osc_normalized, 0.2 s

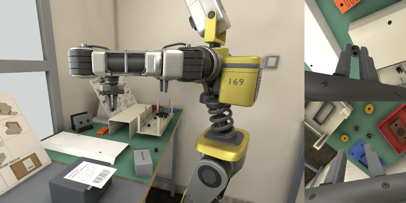R 439 -254 188, 0 0 -100, 98 -22 0, 32. L 455 185 149, 1 0 -100, -28 -96 -1, 15. Base. Camera -167 676 368, 59 -78 -23, -79 -61 2

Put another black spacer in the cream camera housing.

[0.078, -0.124, -0.234, -0.001, 0.007, -0.290, 0.41, -0.247, -0.152, 0.029, -0.006, 0.006, -0.047, 0.81, 0.000, 0.000, 0.000]
